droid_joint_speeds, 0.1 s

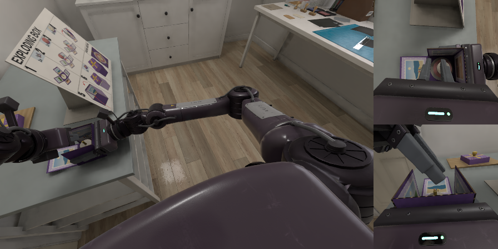R joints 62 27 -86 97 -8 11 -119, 462 195 41, 8 99 -14, 100 -8 0, 89. L joints 128 63 -115 136 -67 -12 -31, 468 191 83, 56 -12 -82, -19 -98 1, 20. Torso joints 555. Base. Camera 119 -34 456, 51 -27 -82, -46 -89 0

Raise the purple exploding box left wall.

[0.00, 0.00, 0.00, -0.01, 0.00, 0.01, 0.00, 0.23, -0.03, 1.03, -0.05, -0.16, 0.32, 0.33, -1.67, 0.82, 0.001, 0.000, 0.000, 0.00]
